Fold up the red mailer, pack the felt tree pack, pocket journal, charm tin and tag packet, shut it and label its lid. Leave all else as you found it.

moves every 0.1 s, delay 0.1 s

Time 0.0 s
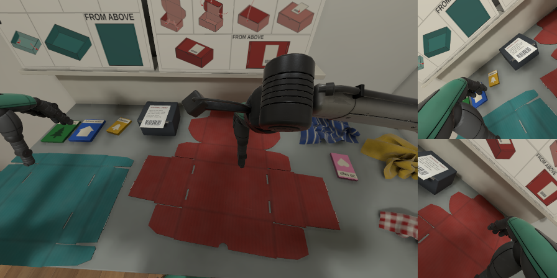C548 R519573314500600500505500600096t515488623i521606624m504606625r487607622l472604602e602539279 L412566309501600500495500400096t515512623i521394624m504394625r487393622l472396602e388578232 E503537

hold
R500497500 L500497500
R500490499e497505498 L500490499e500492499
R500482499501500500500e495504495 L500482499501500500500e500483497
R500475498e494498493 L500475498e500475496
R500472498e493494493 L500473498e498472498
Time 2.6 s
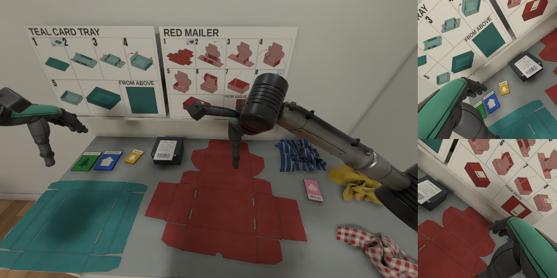C545 R517577330500600500502500600096t515488623i521606624m504606625r487607622l472604602e592564286 L411570322501600499498499400096t515512623i521394624m504394625r487393622l472396602e387578240 E501541

hold
hold
hold
hold
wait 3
B494498500
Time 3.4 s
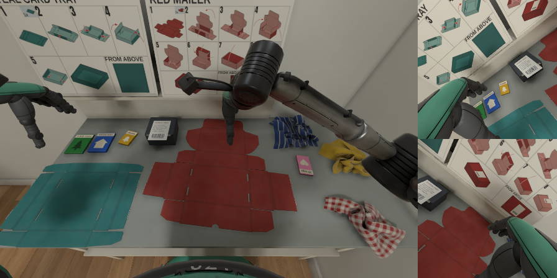C549 R514576331500600500500500600096t515488623i521606624m504606625r487607622l472604602e590563289 L408568321501600499500499400096t515512623i521394624m504394625r487393622l472396602e387577239 E500545

B481495500
B466490500
B455487500
B447484500
B444484500
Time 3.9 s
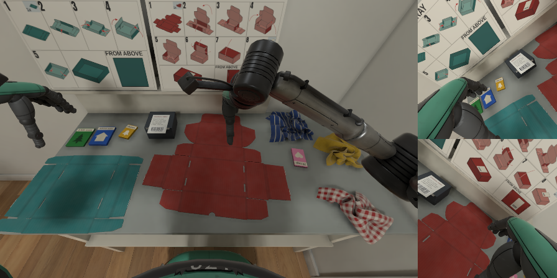C549 R514576331500600500500500600096t515488623i521606624m504606625r487607622l472604602e591563286 L408568321501600499500499400096t515512623i521394624m504394625r487393622l472396602e388577235 E500545

B446484500
B455487500
R499501503500500500500 B467490500
B481495500
hold
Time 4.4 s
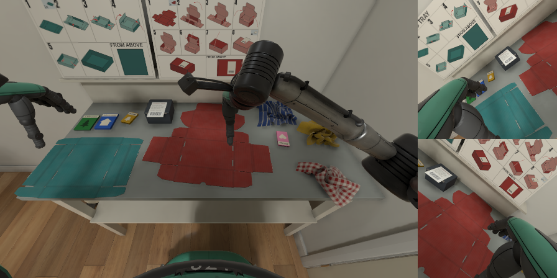C548 R514575331500600501500499600096t515488623i521606624m504606625r487607622l472604602e590563291 L408568321501600500500500400096t515512623i521394624m504394625r487393622l472396602e387577240 E500545

hold
L499502504
hold
R501498497
hold
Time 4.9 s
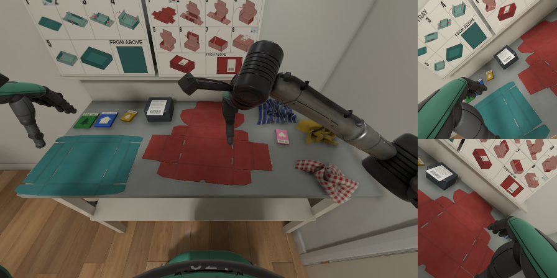C549 R514576331500600500500500600096t515488623i521606624m504606625r487607622l472604602e590563289 L408568321501600499500499400096t515512623i521394624m504394625r487393622l472396602e387577238 E500545

hold
hold
hold
R501501505500499501500
R503506515499497502500e499510495
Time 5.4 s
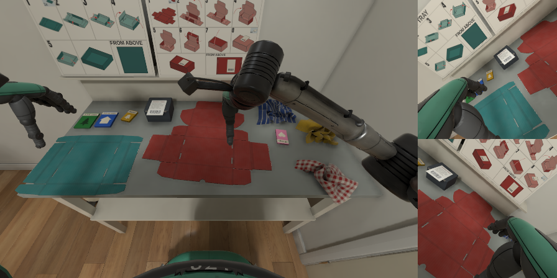C549 R514576331500600500500500600096t515488623i521606624m504606625r487607622l472604602e591563289 L408568321501600499500499400096t515512623i521394624m504394625r487393622l472396602e387577238 E500545

R507513529497495503500e497520490
R515524543497494503500e496528485
R527536552498493503500e497532479
R542550554499494502500e498535474
R555560548500495500500e499534470
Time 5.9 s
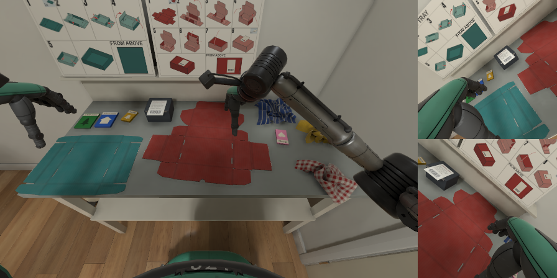C549 R520585348496600495491504599096t515488623i521606624m504606625r487607622l472604602e589573284 L409568321501600499500499400096t515512623i521394624m504394625r487393622l472396602e387577238 E500545

R561568536500496498500e499531469
R560566523500497496500e499526471
R550556512500499496500e499519477
R533536504500500497500e500511484
R515516501e500505492
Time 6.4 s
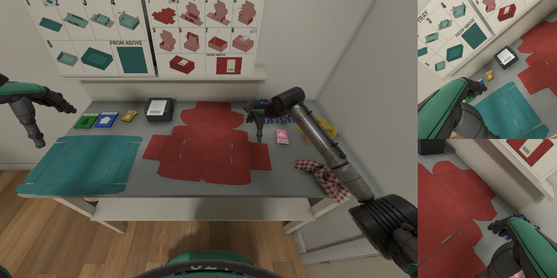C549 R550618365500600492484507598096t515488623i521606624m504606625r487607622l472604602e588588269 L408568321501600499500499400096t515512623i521394624m504394625r487393622l472396602e387577239 E500545

hold
R500500500501500499500
hold
hold
L500501502
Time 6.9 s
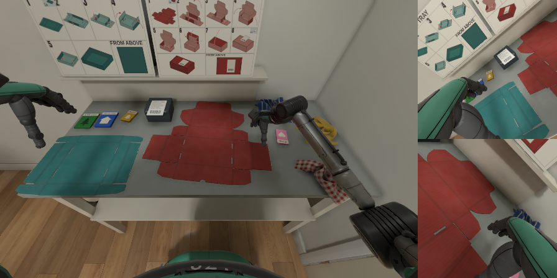C549 R552621365501600493484507599096t515488623i521606624m504606625r487607622l472604602e588588268 L408568321501600499500499400096t515512623i521394624m504394625r487393622l472396602e387577239 E500545

L500506510500501498500
L502514520500502495500e507507510
L504523531499502493500e513512517
L509532542499503493500e517514522
L515541550499505493500e520513527
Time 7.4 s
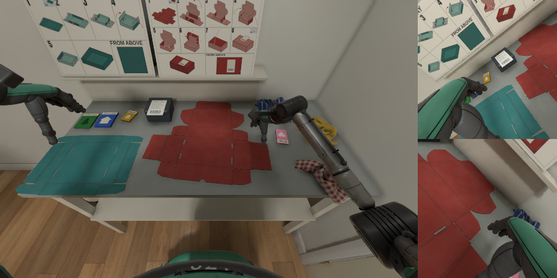C549 R552621365501600493484507599096t515488623i521606624m504606625r487607622l472604602e588588268 L410574329507600498498499400096t515512623i521394624m504394625r487393622l472396602e390579243 E500545

L524548554499507494500e523513530
L533553556499508496500e526511534
L541554554500509500500e528508535
L547553550500511503500e528504535
L548548544501512506500e527500533
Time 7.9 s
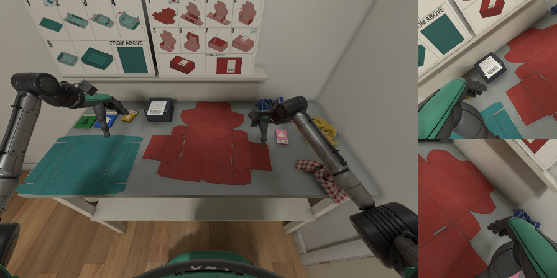C549 R552621365501600493484507599096t515488623i521606624m504606625r487607622l472604602e589588268 L423598356515599493485495401096t515512623i521394624m504394625r487393622l472396602e402584259 E500545

L545542536502511508500e526498529
L538534528502510508500e522496524
L529525521502508508500e517496519
L519517514503506506500e512497513
L511509508502503504500e506498506
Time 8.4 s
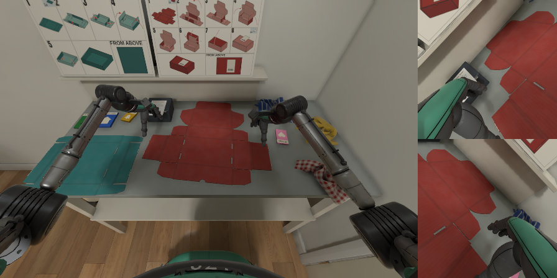C549 R552621365501600493484507599096t515488623i521606624m504606625r487607622l472604602e588588268 L445619374500600492466492406096t515512623i521394624m504394625r487393622l472396602e415582276 E500545

Le502499502
L501500500501500500500
hold
hold
hold
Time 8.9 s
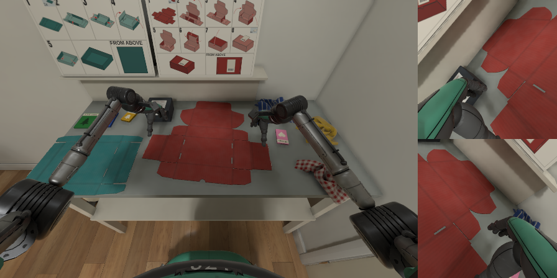C549 R552621365501600493484507599096t515488623i521606624m504606625r487607622l472604602e588588268 L446620375498600494465493407096t515512623i521394624m504394625r487393622l472396602e415582276 E500545

hold
hold
L500499499
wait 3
Lm500503500
Li498500500m500520498r500513501l500503502
Li496500500m500547483r500540494l502524507
Li495500500m502556459r502561468l506556494
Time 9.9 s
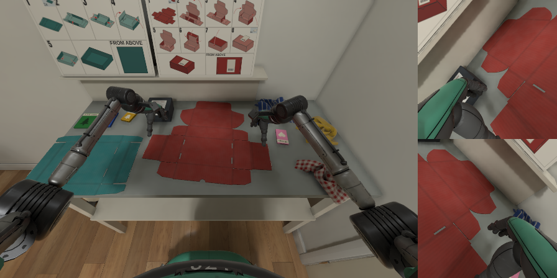C549 R552621365501600493484507599096t515488623i521606624m504606625r487607622l472604602e588588268 L446620375498600494465493407096t515512623i521394624m504400625r487396622l472396603e415582276 E500545

Lm502539454r503551451l507561465
Li498500500m502515467r502524453l504538454
Lr501505474l501510464
Ll500500488
Ll501500498
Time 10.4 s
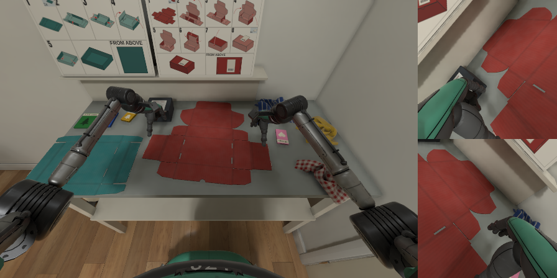C549 R552621365501600493484507599096t515488623i521606624m504606625r487607622l472604602e588588268 L446620375498600494465493407072t515512623i516395624m506456575r490460567l478462563e415582276 E500545

Rm500497500 Ll501500498
Ri498500500m500480498r500487501l500497502 Ll500499497
Ri496500500m500453483r500460494l502476507
Ri495500500m502444459r502439468l506444494 Ll500499499
Rm502461454r503449451l507439465
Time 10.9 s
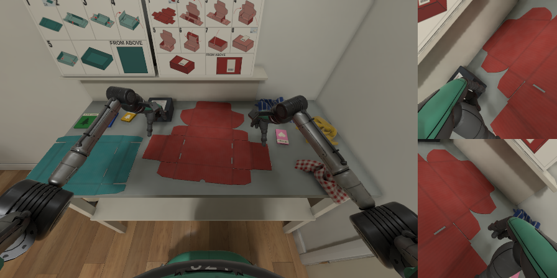C549 R552621365501600493484507599085t515488623i518605624m504570616r487578620l473589608e588588268 L446620375498600494465493407072t515512623i516394624m506456575r490460566l478461560e415582276 E500545

Ri498500500m502485467r502476453l504462454
Rr501495474l501490465
Rl500501488
Rt500501500i500499500l501501495 Lt500499500i500501500
R500508499t500506501i500493501r500500499 L501509499t500494502i500506502
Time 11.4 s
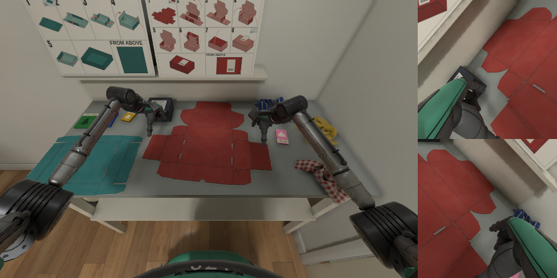C549 R552621365501600493484507599072t515488623i516605624m506544575r490540567l478538562e588588268 L446620375498600494465493407072t515512623i516395624m506456575r490460566l478461559e415582276 E500545

R501521498t500509501i500491501 L503521498500501500500t500491501i500509501
R501527497499500500500t500508501i500492501 L504527498t500492501i500509501
R501525498t500504501 L503525498
R501521499t500512501i500487501m500500498r500501498l500500498 L501522498
R500519499t500501500i500499500m500499500r500501500l500500499 L500518499500500500500t500489501i500511501m500500498r500499498l501500499
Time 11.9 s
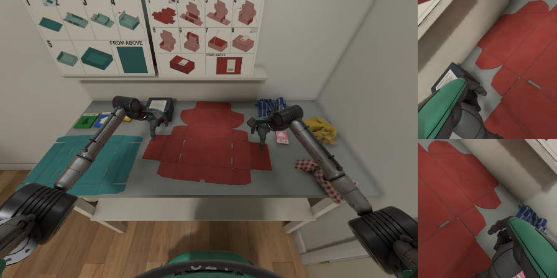C549 R553631364501600492484508598057t515497625i516595625m506544575r490540566l479539560e587591265 L448631374498600493464493407057t515503625i516405625m506456575r490460566l478461559e417585274 E500545

R500512499t500500499 L500512499t500498500i499500500m500501500r500499500l501500500
Rm500500501r500500501
Lm500500501
hold
hold
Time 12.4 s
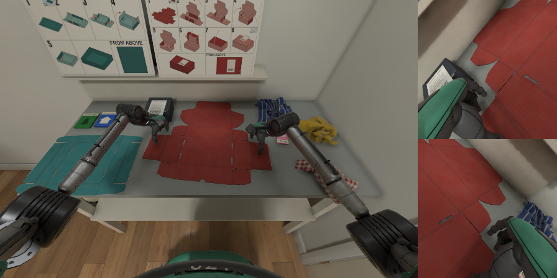C549 R553635364501600493484508598054t515499624i516594625m506544575r490540566l479539559e587591265 L448635374498600493464493407054t515500625i515406625m506456575r490459566l479461559e418586274 E500545

R500500500
L500500500
R500501499
R500501499 L500501500
R500502500 L500502500
hold
R500502500 L500502500
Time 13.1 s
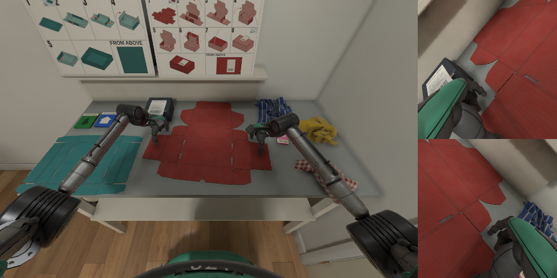C549 R553636364501600493484507598054t515499624i516594625m506544575r490540566l479539559e587591265 L448636374498600493464493407054t515500625i515406625m506456575r490459566l479461559e418586274 E500545

Ri499501500 L500502500
R500502499
hold
Li501500500
Ri500501500
R500502497 L500501497
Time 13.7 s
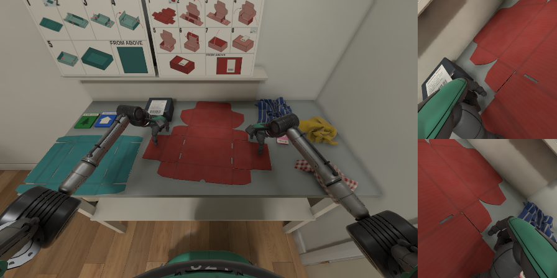C549 R553636364501600493484507599054t515499624i515594625m506544575r490540566l479539559e587591265 L448636375498600494464493407054t515500625i515405625m506456575r490459566l479461559e418586274 E500545

R498501490 L501500489i501501500
R497500481499499500500 L502500479
R498499474499498500500 L502499469499498500500
R500499470500497500500i501498500 L501499462499497500500
R501499470500497500500 L501499459500497500500
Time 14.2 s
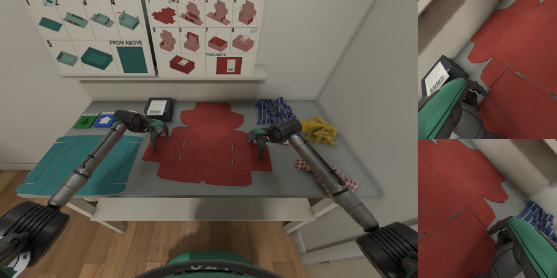C549 R552636354501600493482507598055t515499624i515595625m506544575r490540566l479539559e591593257 L448636362498600493466493406054t515500625i516405625m506456575r490459566l479461559e412590264 E500545

R501500470499497500500 L501499459500498500500
R502500470499497500500 L501500460499498500500
R502501470499497500500 L500501460499497500500i500501501
R501501470499497501500 L500501460499497500500i499501501
R501501470499497501500i500498501 L501501460499497500500
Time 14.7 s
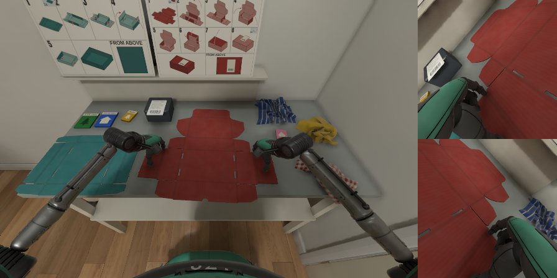C549 R553636340502600494477507597055t515499624i515596625m506544575r490540566l479539559e597592247 L449636343498600494471494405055t515500625i515404625m506456575r490459566l479461559e406592249 E500545

R502500470499497500500 L501501460499497501500i500503500
R502500471i500497501 L501501462i500504500
R501500474499499500500 L500500468499499500500
R500500480 L500500476
R501500489 L500500488
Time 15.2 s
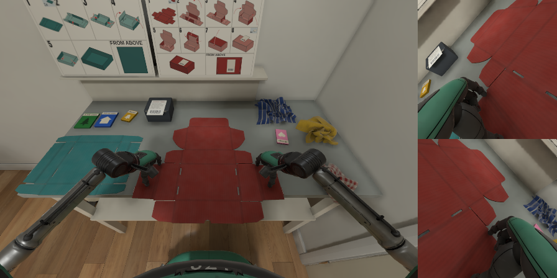C549 R553635325501600493474507596054t515499624i515594626m506544575r490540566l479539559e605589233 L449636324499600494475494403054t515500625i515406625m506456575r490459566l479461559e399590231 E500545

Ri500498500
Li501501500
hold
R500500499 L500501499
R500501497 L500501496i500499500
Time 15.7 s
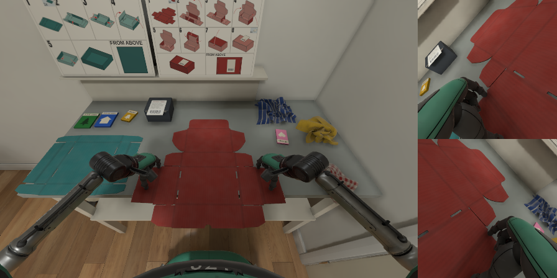C549 R553635324501600493474507596054t515499624i515593626m506544575r490540566l479539559e605588233 L449636323499600493475493404054t515500625i515407625m506456575r490459566l479461559e398589231 E500545

R500502494 L500501494
R500501493 L500501493
R500501493i500499500 L500501494
hold
hold
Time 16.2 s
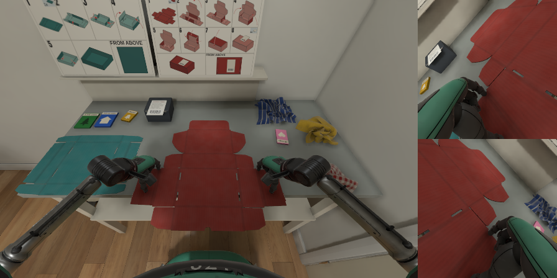C549 R553636322501600493474507596055t515499624i515594625m506544575r490540566l479539559e606588231 L449636321499600494475493403055t515500625i515405625m506456575r490459566l479461559e398589229 E500545

Li501502501
hold
R500497503t500505500 L501497500t500504500i501498501
R499486515t500508495i500499500 L502485500500501501500t500510499i501491499
R498477527t500513488 L506476499503505503500t500511498i501488497
R495481536499502499500t501513487i500498500 L515480490509513506500i500492498
R491492538498505499500t501515498i501482500m500500498r500500499l500501499 L524491480514521509500
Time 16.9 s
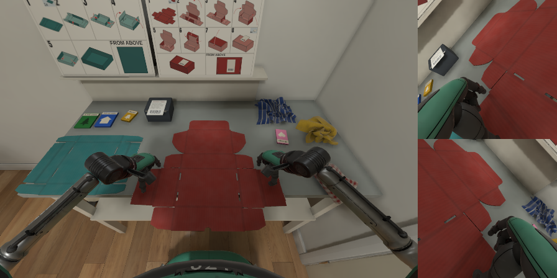C549 R553630329502600493474508596042t516511616i515593625m506544575r490540566l479539559e603590240 L451629320495600497470496405069t515510623i516396624m506456575r490459566l479461559e396587228 E500545

R489498538498505500500t499497502i500497499m500500499r500500501l500500501 L528497474516524511500t500501500i499499499
R489500536499505500500t500498494i500496490m500499500 L528499473516525511500
R489501536499505499500t500495493i501496482m500500501r500500501 L528499473516525511500
R489501536499505499500t500500493 L528500474517524511500
R489501536499506500500t500501497i500498493 L527501474517524511500
